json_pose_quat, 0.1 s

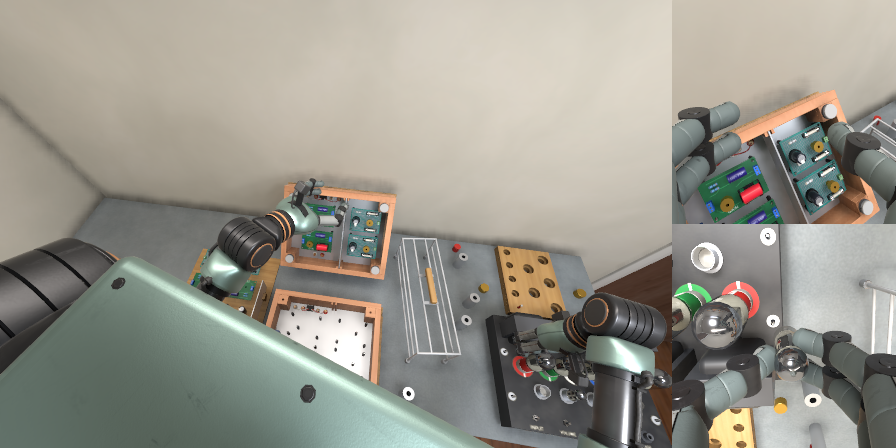R 414 -316 1004, -1 1 -100, -31 95 2, 9, tips 0 -12 144, 12 14 146, -12 15 146. L 472 217 1193, 90 -20 -38, -25 -96 -10, 59, tips 0 39 146, 12 -37 147, -12 -37 147. Base. Camera 117 29 1681, 50 24 -83, 43 -90 0
{"right": {"position": [0.414, -0.316, 1.004], "rotation": [0.003, 0.159, -0.987, -0.008], "gripper": 0.009, "thumb": [0.000, -0.012, 0.144], "index": [0.012, 0.014, 0.146], "middle": [-0.012, 0.015, 0.146]}, "left": {"position": [0.472, 0.217, 1.193], "rotation": [0.029, 0.819, -0.133, 0.557], "gripper": 0.059, "thumb": [0.000, 0.039, 0.146], "index": [0.012, -0.037, 0.147], "middle": [-0.012, -0.037, 0.147]}, "base": [0.000, 0.000, 0.000]}

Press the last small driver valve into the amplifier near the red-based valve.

{"right": {"position": [0.414, -0.315, 1.004], "rotation": [0.002, 0.159, -0.987, -0.007], "gripper": 0.000, "thumb": [0.000, 0.021, 0.122], "index": [0.012, -0.017, 0.129], "middle": [-0.012, -0.017, 0.127]}, "left": {"position": [0.472, 0.218, 1.193], "index": [0.012, -0.038, 0.147], "middle": [-0.012, -0.038, 0.147]}}
